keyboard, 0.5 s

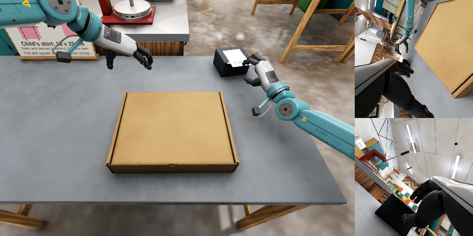R 260 409 544, -25 53 81, -15 -84 51, 40, tips 15 19 124, 21 74 125, 4 75 126. L -146 324 458, -3 93 38, -100 -1 -5, 96, tips 15 12 123, 21 -106 124, 4 -106 125. Base. Head 0 52. Camera 487, 0 79 62, 100 0 0

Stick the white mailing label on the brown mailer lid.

R> a2 w6 e2 l1 x1 L> x1
